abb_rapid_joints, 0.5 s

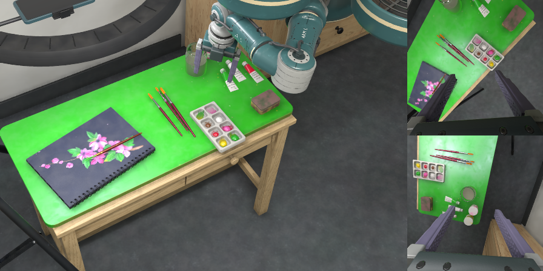R joints 90 15 -75 86 -88 97 22, 350 -9 871, -1 15 -99, 76 -64 -10, 80. L joints 51 98 -45 141 98 -82 135, 217 276 835, 10 -10 -99, -100 0 -10, 80. Torso joints 415. Camera 53 1332 1917, 10 -61 -78, -97 -22 5
T_ROB_R: MoveAbsJ [90.1,14.9,-75.5,85.9,-87.6,96.6,21.7], vmax, fine, tool0;
T_ROB_R: g_MoveTo 80.0;
T_ROB_L: MoveAbsJ [51.1,97.5,-45.2,141.1,97.8,-82.1,135.3], vmax, fine, tool0;
T_ROB_L: g_MoveTo 80.0;
Set_torso [414.5];

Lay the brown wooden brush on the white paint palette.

T_ROB_R: MoveAbsJ [90.3,14.8,-75.2,85.8,-87.4,96.9,21.7], vmax, fine, tool0;
T_ROB_L: MoveAbsJ [51.1,97.5,-44.6,141.1,98.3,-82.6,135.3], vmax, fine, tool0;
Set_torso [371.6];
